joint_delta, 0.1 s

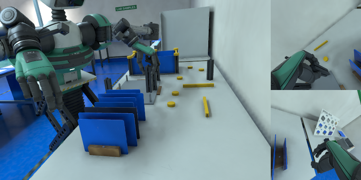R joints 105 77 -84 122 -115 80 -119, 503 -301 1008, 1 1 -100, 97 -26 1, 18, tips 15 30 124, 24 63 126, 6 64 125, -10 40 66, -22 39 60. L joints 88 53 -75 134 52 -109 101, 435 160 959, 0 0 -100, -87 -49 0, 21, tips 15 -30 124, 24 -65 125, 6 -66 125, -10 -42 56, -22 -42 51. Torso joints 217. Base. Camera 947 -470 1184, -65 68 -35, 74 66 -10

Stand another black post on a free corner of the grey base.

R500500500500500500500501t500500500i500500500m500500500r500500500l500500500 L489497487499479502509485t501483494i499509497m500508497r499500501l501501501 B500500500
